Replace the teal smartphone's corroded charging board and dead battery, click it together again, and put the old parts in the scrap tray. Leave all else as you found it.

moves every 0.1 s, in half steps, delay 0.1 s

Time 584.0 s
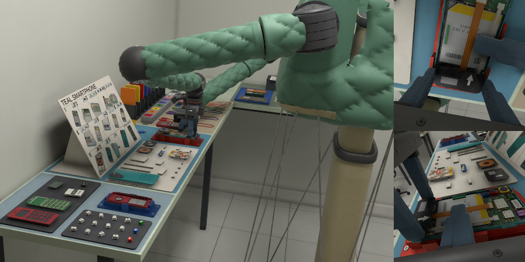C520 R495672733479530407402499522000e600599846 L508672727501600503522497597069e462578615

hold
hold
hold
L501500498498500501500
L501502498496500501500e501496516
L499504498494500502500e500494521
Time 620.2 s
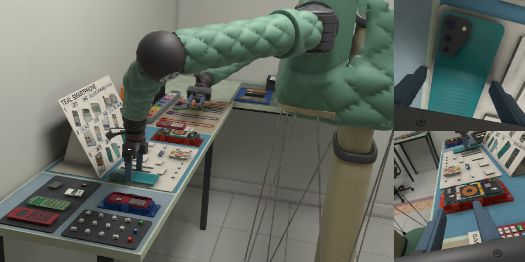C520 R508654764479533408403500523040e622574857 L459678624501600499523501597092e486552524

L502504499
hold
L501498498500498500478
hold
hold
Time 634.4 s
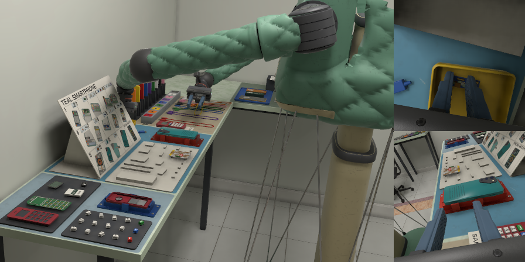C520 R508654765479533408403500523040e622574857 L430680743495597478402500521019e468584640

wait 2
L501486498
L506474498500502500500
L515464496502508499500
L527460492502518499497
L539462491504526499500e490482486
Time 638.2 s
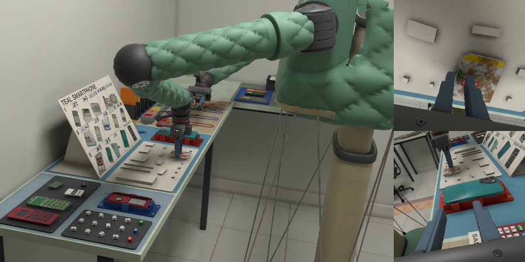C520 R508654764479533408403500523040e622574857 L495676674499600501523499597016e467568562

L501506498
L501504498
hold
L501500498500500500484
hold
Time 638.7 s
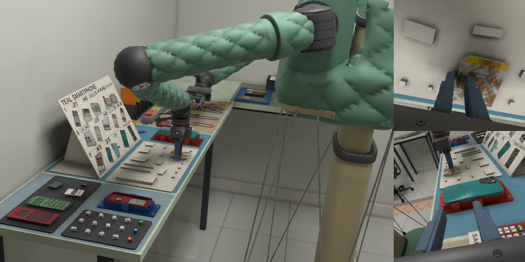C520 R508654765479533408403500523040e622574857 L495678674499600501523499597016e467569563

hold
hold
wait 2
L502490499
L499478504
L492466521e487478527
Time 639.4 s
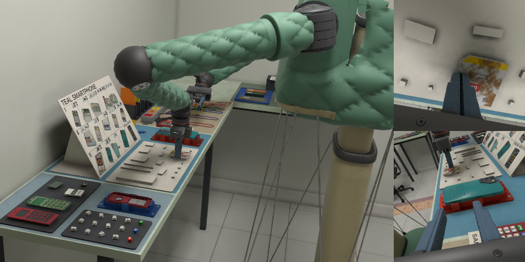C520 R508654765479533408403500523040e622574857 L495678674499600501523499597002e467569563

L482462545
L471466571500498500500
R502498499 L462474590
L457482602500498500500e476498597
L457488602502498499500e481502599
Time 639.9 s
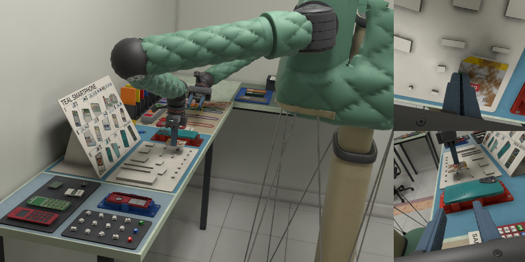C520 R508654765479533408403500523040e622574857 L489670688499600501522500598002e463566575

L457490602e486508596
L455492605502498499500e490512595
L457492604502496499500e493514600
L457492602e497514599
L452492601502498501500e501514598
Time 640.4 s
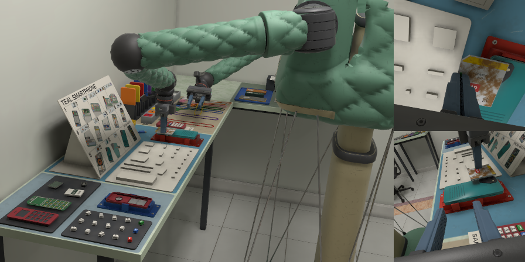C520 R508654765479533408403500522040e622574857 L476668719501600501519499598002e459567604

L445492599502498501500e504514594
L437496593502496499500e508518593
L430500583e511518588
L419502571502496501500e513520582
L408504558e515522573
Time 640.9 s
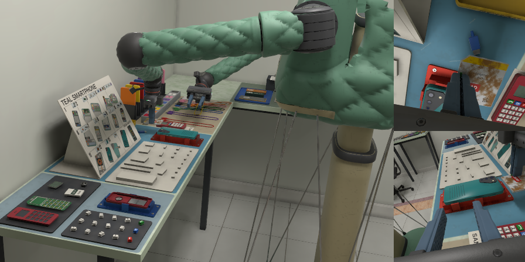C520 R508654765479533408403500523040e622574857 L461668742501600501517498599002e460569622

L398508538502496499500e516526562
L396512522e516526556
L404514513e517528551
L423514508501498502500e516524549
L451512504
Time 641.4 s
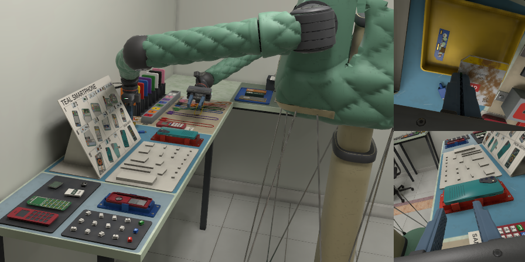C520 R508654765479533408403500523040e622574857 L436671753502600502515497599002e463573635

L472508498501498502500
L489504497
hold
hold
hold
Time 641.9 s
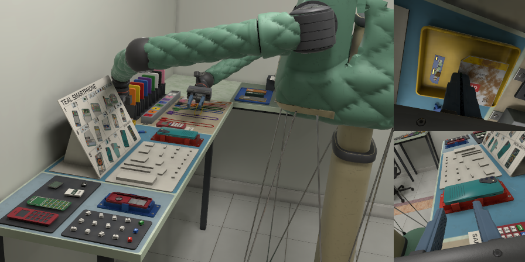C520 R508654765479533408403500523040e622574857 L428674754502600502513497599002e464575638

L502502499
L502510499501500502500
L502518499499500502500
L500522500497498503500
L502520499
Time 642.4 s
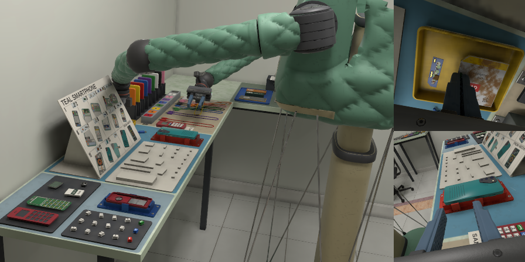C520 R508654765479533408403500523040e622574857 L428677754501600502513498599002e465576639

L502514499499500504500
hold
L502498499500500500514
hold
L501496498
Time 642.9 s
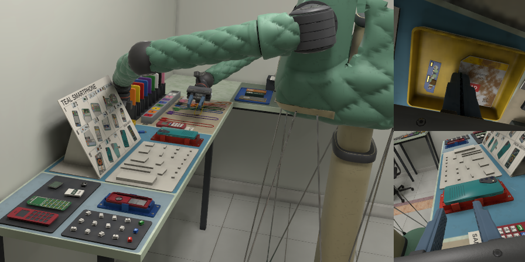C520 R508654765479533408403500523040e622574857 L428680755499600500513500599006e466578641

L501496498
hold
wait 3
L501486498
L503474497
L512456492e496482501
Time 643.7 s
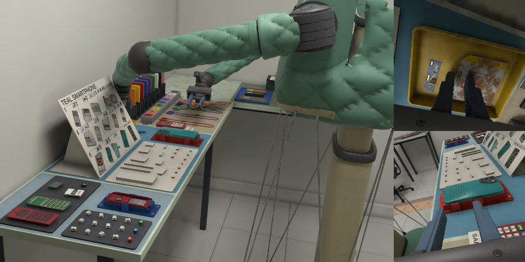C520 R508654765479533408403500523040e622574857 L428679755499600501513500599016e466578641

L527444486e491472490
L549436475e486466473
L574440468500500500540e486472465
L588448460499500498540e487476456
L597458453499500498540e489480455
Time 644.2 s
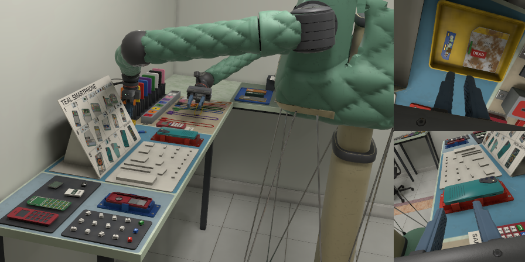C520 R508654765479533408403500523040e622574857 L440665749499600501513499599016e462568632

L593466446498500499540e492486457
L592472436e492488452
L585478427e493488442
L579480419e495490439
L573482414499500498500e497492432
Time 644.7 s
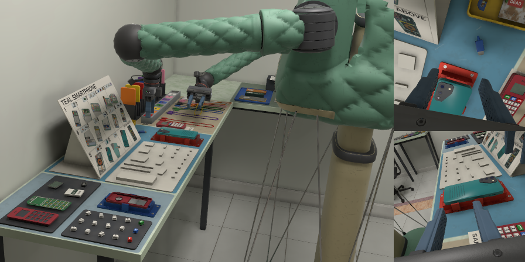C520 R508654765479533408403500523040e622574857 L463658734499600500513500599060e458562615

L571486409e499492432
L566490406
L562492405
L560490404
L558490406e509494429
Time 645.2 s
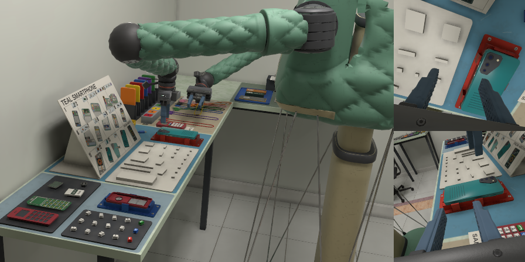C520 R508654765479533408403500523040e622574857 L480655710499600500513500599060e458558595

L551492418e509496437
L542494436e508498454
L529496456e506502469
L517496472e504502484
L508498485e501500496
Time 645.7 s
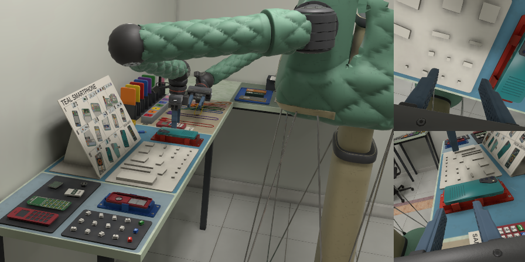C520 R508654765479533408403500523040e622574857 L491653694500600500513500599060e461557579

hold
hold
hold
hold
hold
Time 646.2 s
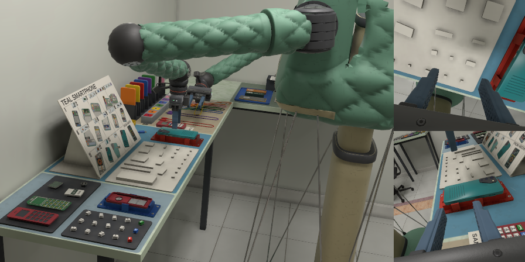C520 R508654765479533408403500523040e622574857 L491653693500600500513500599060e461557577

hold
hold
hold
hold
hold
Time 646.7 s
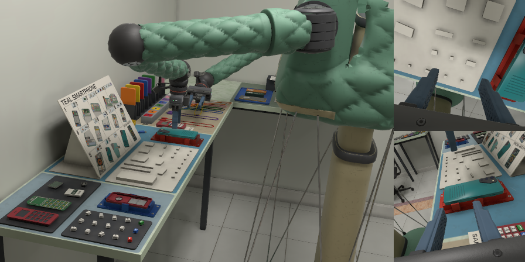C520 R508654765479533408403500523040e622574857 L491653692500600500513500599060e461557577

done
